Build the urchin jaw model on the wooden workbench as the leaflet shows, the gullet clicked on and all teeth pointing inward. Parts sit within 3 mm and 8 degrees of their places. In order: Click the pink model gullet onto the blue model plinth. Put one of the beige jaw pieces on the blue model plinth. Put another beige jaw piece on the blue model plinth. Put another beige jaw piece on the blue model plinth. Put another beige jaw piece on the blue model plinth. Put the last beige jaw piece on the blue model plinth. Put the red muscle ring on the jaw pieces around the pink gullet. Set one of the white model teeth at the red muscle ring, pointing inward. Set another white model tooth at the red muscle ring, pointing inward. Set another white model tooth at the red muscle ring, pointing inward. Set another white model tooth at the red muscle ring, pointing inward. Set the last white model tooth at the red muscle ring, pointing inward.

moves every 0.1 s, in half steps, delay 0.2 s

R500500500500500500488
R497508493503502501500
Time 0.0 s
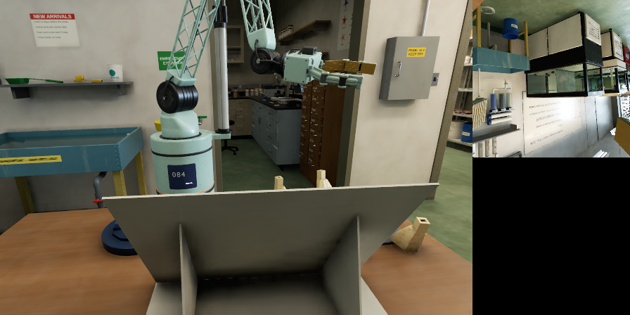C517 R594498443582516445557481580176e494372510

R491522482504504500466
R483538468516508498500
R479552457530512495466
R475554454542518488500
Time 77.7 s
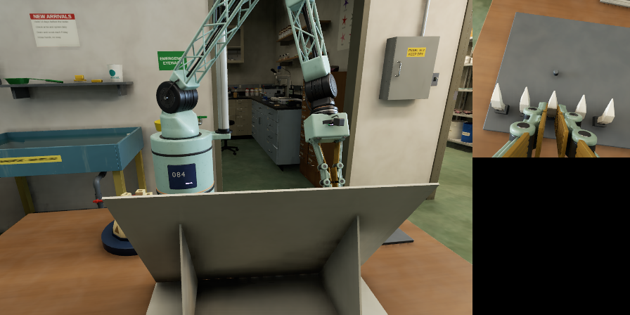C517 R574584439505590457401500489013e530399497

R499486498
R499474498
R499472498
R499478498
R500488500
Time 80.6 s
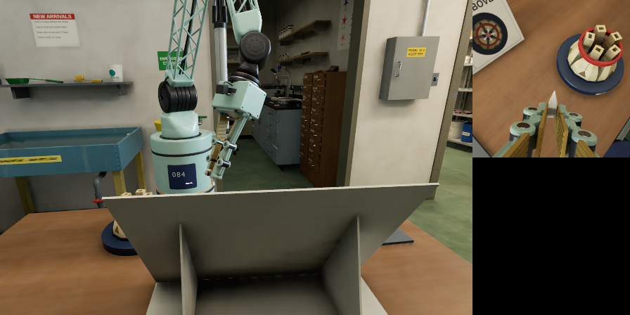C517 R480557415466590472436500577013e478376484

R392490471495534504500
R405498477497526503500
R424508481498520505500
R449516486
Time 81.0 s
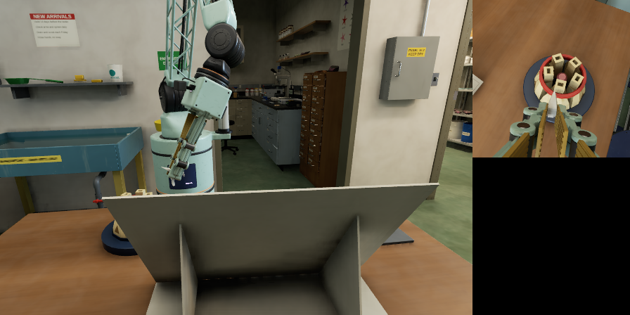C517 R455554409459589482462501592013e466376477

R473518491500504504500
R490512495
hold
hold
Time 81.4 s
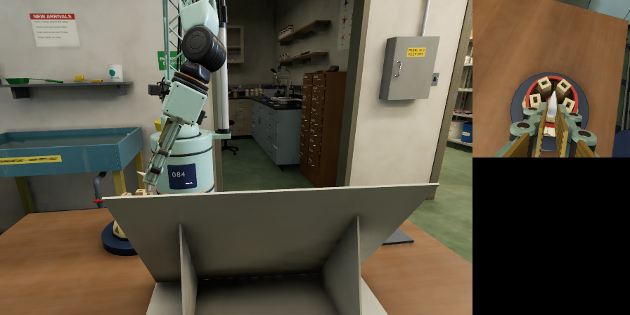C517 R442557406456589486471501596013e461378471

R500500500
R500502500
R500508500498500501500
R500516500497500503500
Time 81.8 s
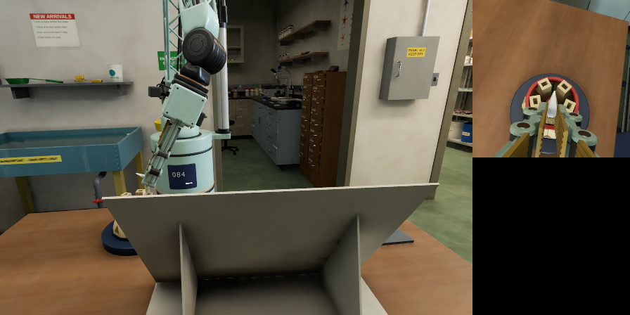C517 R442557406455588486471501596013e461379471

R500520500
R500518500497502503500
R501516502
R501516502499500503500
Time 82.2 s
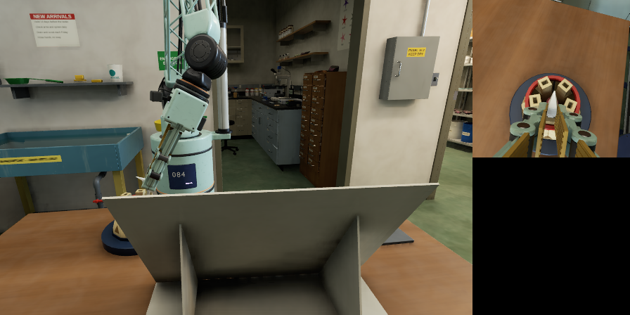C517 R442560406454587485471502596013e463381468

R500510500
hold
hold
R500502500500500500515
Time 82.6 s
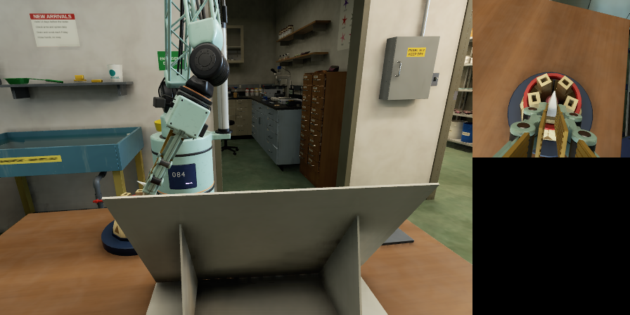C517 R442563406452586484471502596013e465383465

R500502500500500500510
hold
hold
R500498500
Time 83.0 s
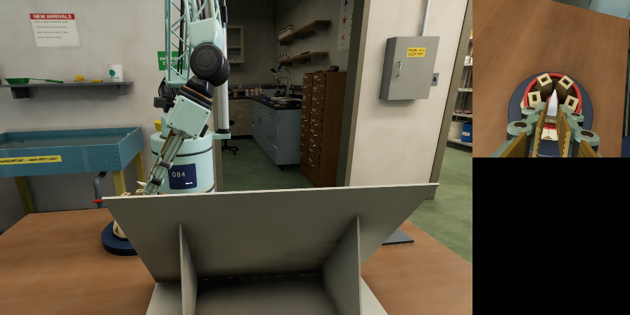C517 R442563406452586484471502596022e465383465

R508484503
R519470505
R539468513500494500500
R562476521500486500500
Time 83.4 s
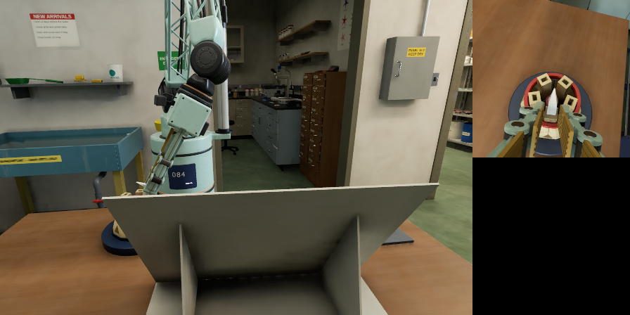C517 R443561406452586484472502596023e465382466

R586492528503474501500
R606508534503462503500
R615518536505454502500
R619520539505448502500
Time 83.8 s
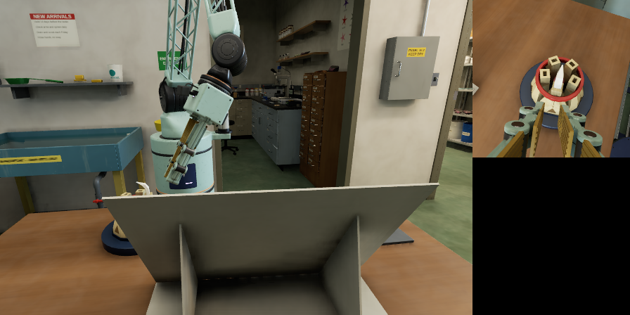C517 R459557411454586477457502590023e471378475

R618518538506446498500
R618520538505446496500
R616518538507448495500
R619518539507450495500
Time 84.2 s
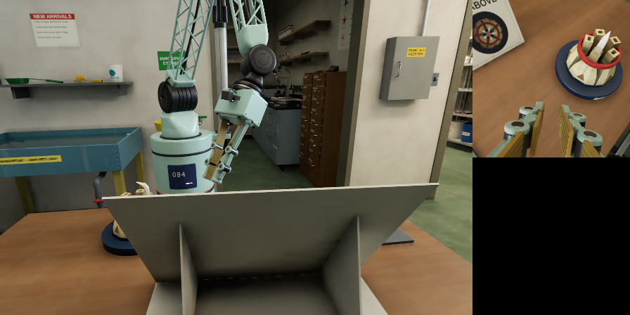C517 R485561420464585463426498567023e486379484

R618516538506450493500
R620518539506450493500
R618518538508452493500
R618518538508454493500
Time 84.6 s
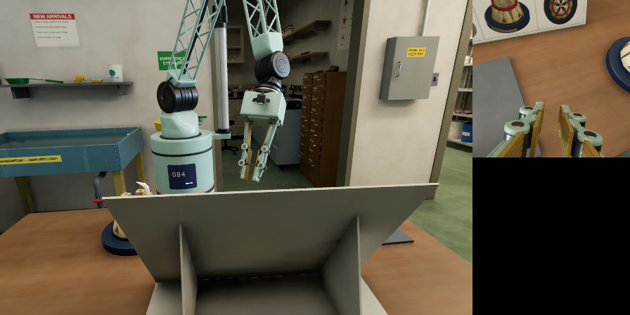C517 R511565428480587454406496535023e497380492

R617516536505458491500
R617516536505462491500
R603514533504468494500
R583516525504478494500
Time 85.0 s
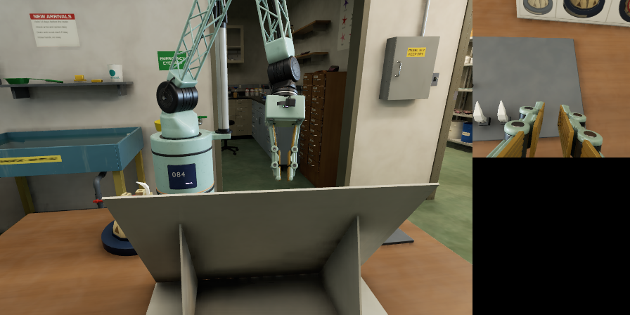C517 R537569437496588453400497503023e507383498

R555520515502488495500
R528520506502494495500
R513510501502496495500
hold
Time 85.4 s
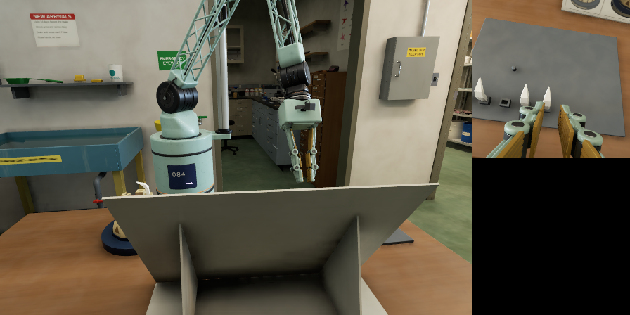C517 R552573442503589454401498489023e515386501

hold
hold
R501514491
R502528484
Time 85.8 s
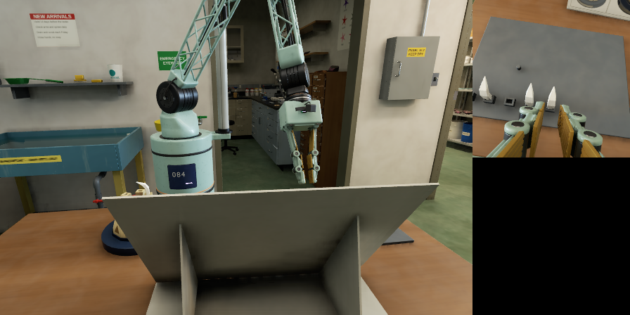C517 R553574442505589455401500488023e516387500

R505538479500502500500
R505538479
R502532484
R500522489
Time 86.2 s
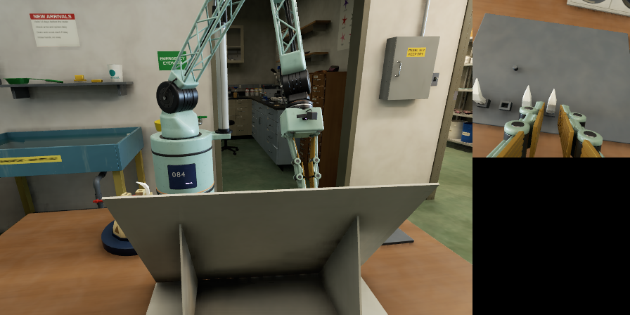C517 R554580439505589455401500489023e519391496

hold
R501502497
hold
R500500500500500500477
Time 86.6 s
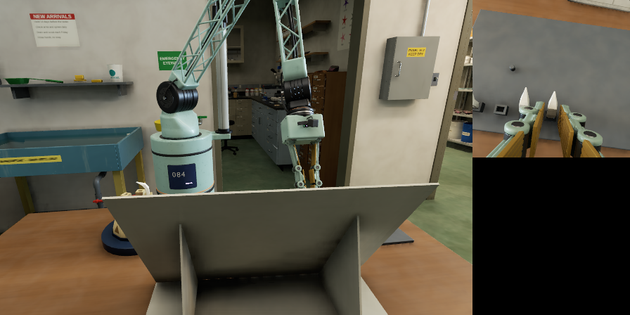C517 R554584437505589455401500489023e523395492

hold
hold
hold
hold
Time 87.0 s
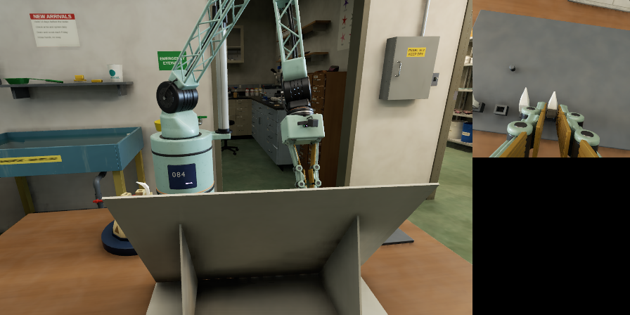C517 R554584437505589455401500489013e523395492

hold
R500498500
R502486499
R502474499
R499472498
R499478498
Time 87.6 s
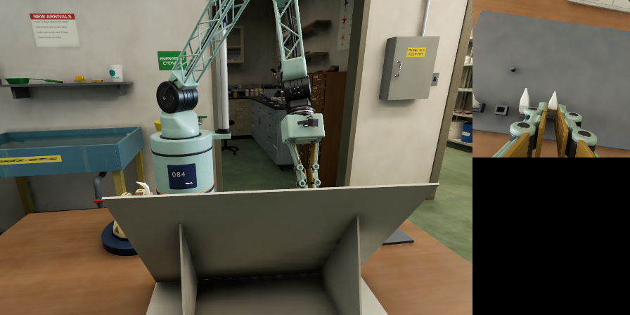C517 R554583436505589455401500489013e522395493

R499488498
hold
R502500499
hold
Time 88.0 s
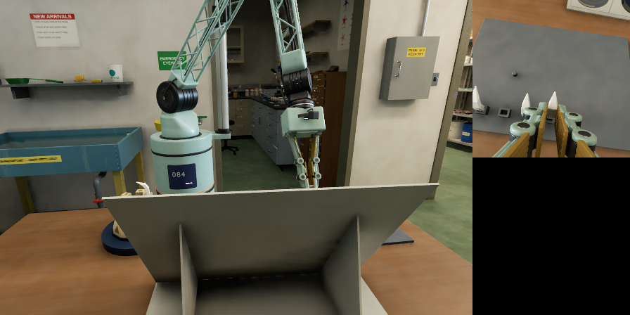C517 R554578436505589455401500489013e518391495

hold
R493484498
R480468499
R445466496504500500500
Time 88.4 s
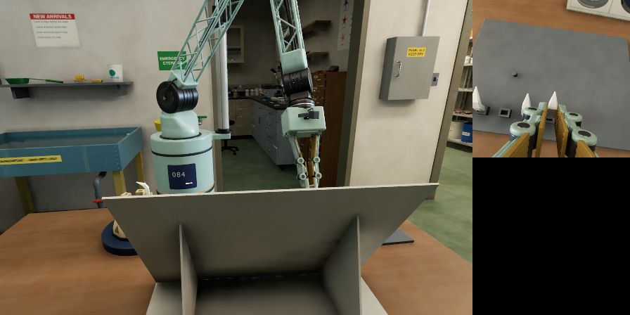C517 R554578436505589455401500489013e518391495

R413474491506500504500
R391480489511492506500
R382482490514484508500
R386486489514478508500
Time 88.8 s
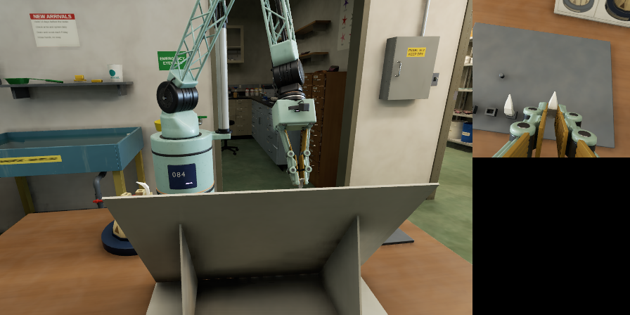C517 R543572435505590457401500489013e507384495

R396490493514476508500
R403492495513476506500
R406492492512476504500
R414494493511476502500
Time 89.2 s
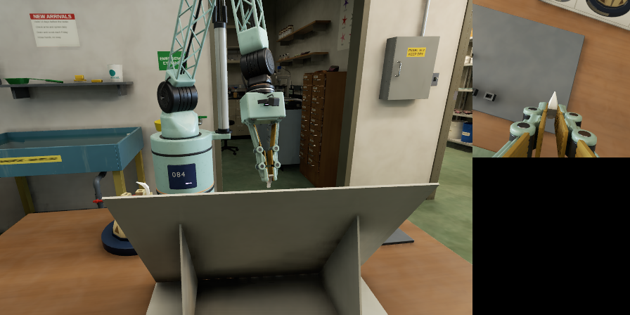C517 R519567433508594467404498472013e487376490

R432498497509482501500
R447502497505488502500
R455504500503490503500
R460500496503492501500
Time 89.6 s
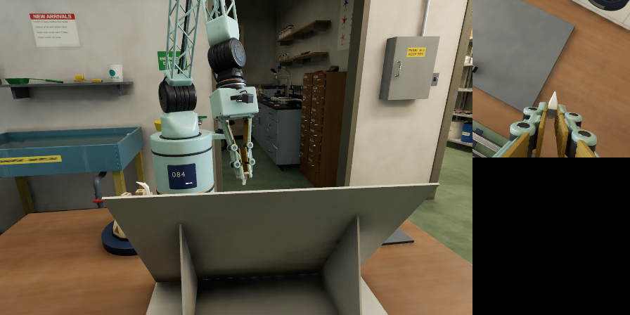C517 R501564431513596477410501456013e469372487

R454500499502490499500
R436500501503484497500
R430484485499482492500
R414494495502480493500
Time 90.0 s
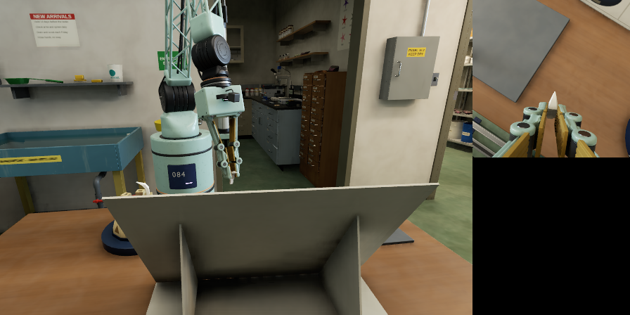C517 R491564432514597481414502448013e462372485

R412496505504482494500
R422484483499484492500
R422496494500482494500
R421494495499484496500
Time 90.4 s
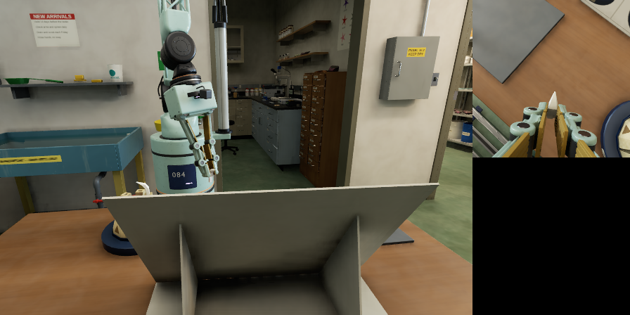C517 R475560429523596484423508437013e446369484

R422490494498484494500
R423490496498482494500
R422492492495482493500
R422490492493482494500
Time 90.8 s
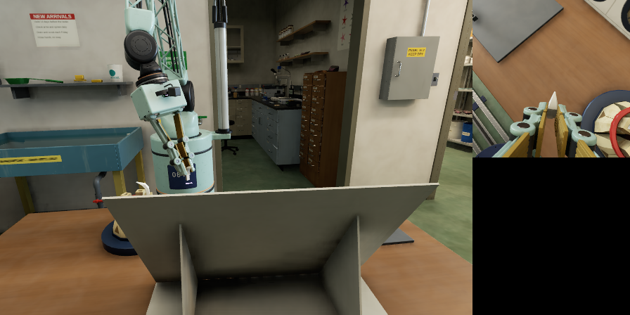C517 R457558428532594486433512427013e431369483

R419490491491482495500
R414488489491480495500
R411488486489480494500
R411488466487480494500
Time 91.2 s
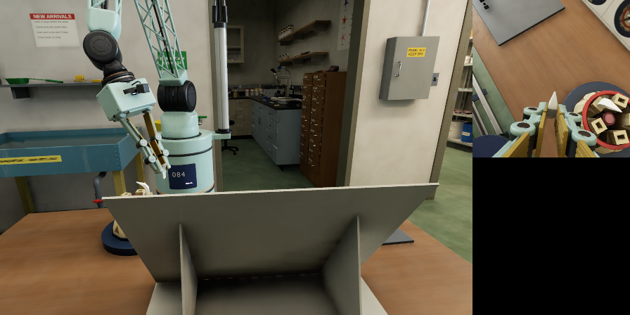C517 R440556427540591486445512417013e416370482

R418490440485482500500
R451498425488484503500
R491510422490484502500
R515520438493490503500
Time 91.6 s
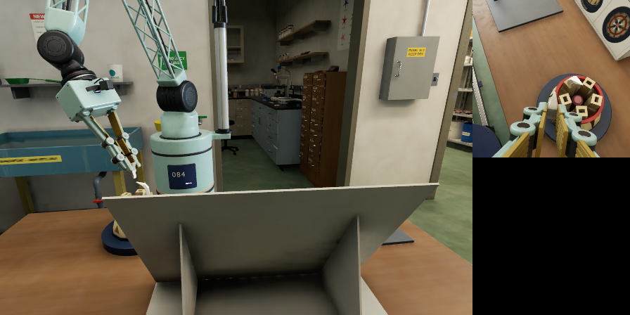C517 R420553419547587484459505409013e402373481

R517522466
R512512487
R507506495
hold
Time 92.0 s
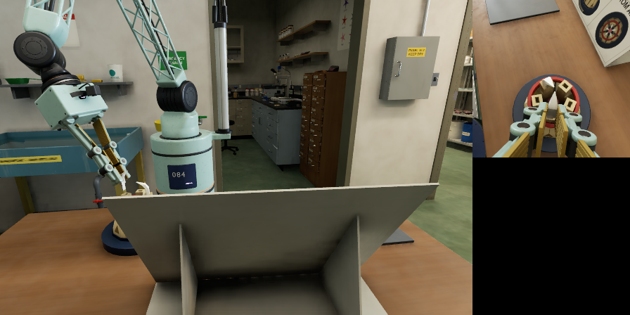C517 R420556407547587486468502405013e401379471

hold
R502508499
R502516499499498498500
R502520499
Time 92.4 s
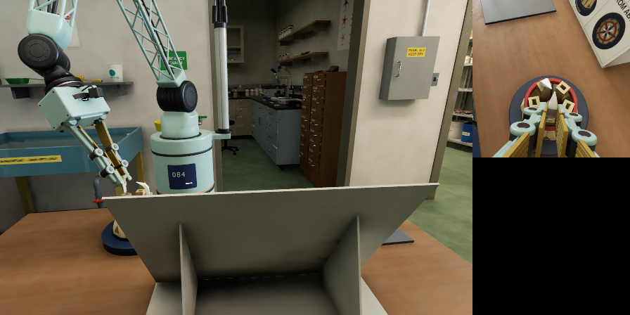C517 R421557406547587484466501406013e401379471

R500518500497500499500
R501518502
R500516500
R500508500
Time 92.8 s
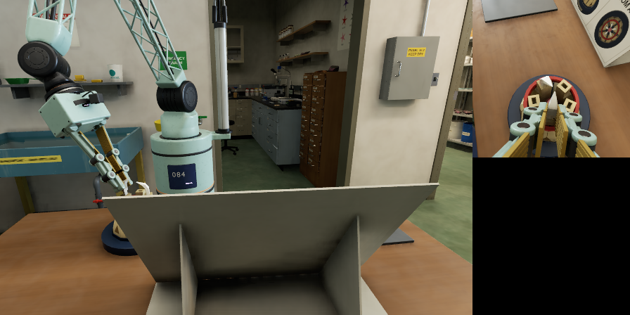C517 R421561406548586484467500405013e399381467

hold
R500500500
hold
R500500500500498500515
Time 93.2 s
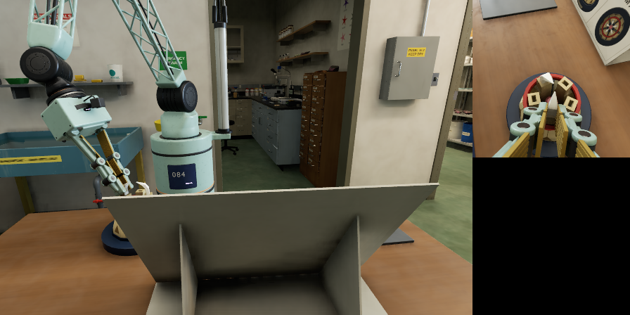C517 R421563406548586483467500406013e399382466

R500500500500500500510
hold
hold
R500498500
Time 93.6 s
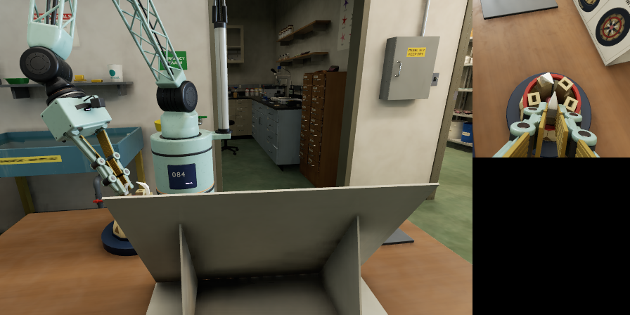C517 R421563406548586483467500406014e399382466

R493486503
R485468506
R481448507496500501500
R488436507494502502500
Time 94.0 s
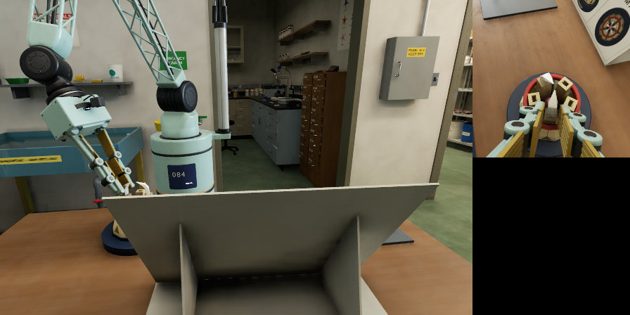C517 R421562406548586483467500406023e399382467

R521434511499504503500
R561444513505504502500
R595476517516506502500
R608504522527510502500
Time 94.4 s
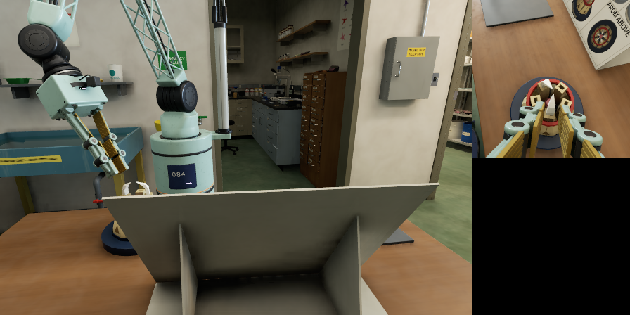C517 R420549408546586480465497406023e403373480

R609520520533516502500
R605520521533520502500
R601520521530520505500
R600520519527520509500
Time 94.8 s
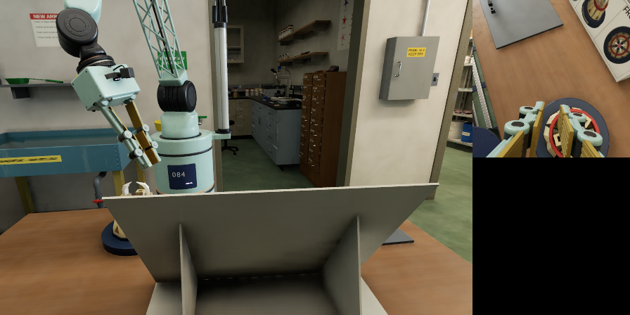C517 R442547412542591491457511411023e419371481

R600518519525520509500
R598518520521520511500
R598518520518520512500
R598518520516522513500
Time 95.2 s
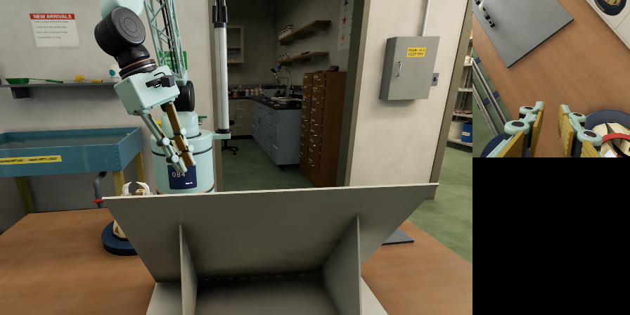C517 R464551417534594505441525423023e434372476

R596520520514522514500
R598520520510524515500
R600518519506524515500
R601518521504526516500
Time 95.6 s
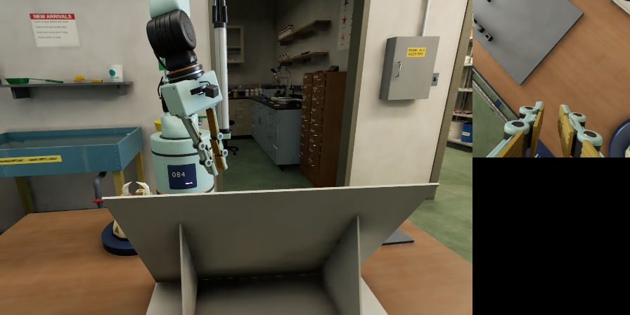C517 R486556421523597512426525437023e451375474

R602518520503528514500
R602518520501528513500
R602520520496528512500
R602520520494530511500
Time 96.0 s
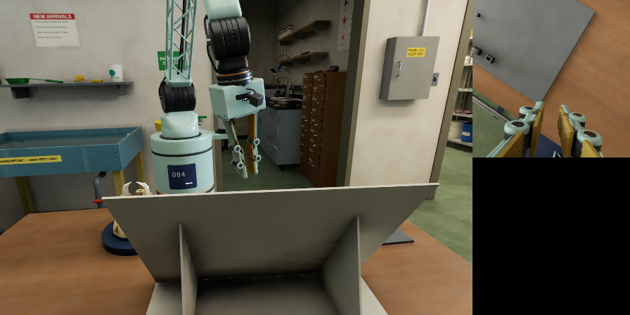C517 R508560426511599513412516455023e470379474

R604520519493532509500
R607520520492530507500
R611520521491524504500
R614520522489518500500
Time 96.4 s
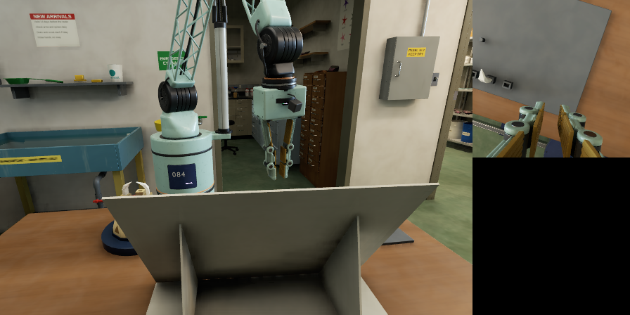C517 R531564430502600508403504476023e488383478

R604522519492510497500
R588522517494502496500
R562522510
R533522507500498496500
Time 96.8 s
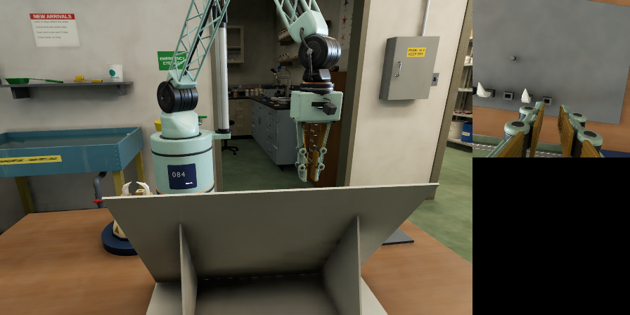C517 R555568435498600501401498490023e505389482

R513518501
R503508501500498496500
hold
hold
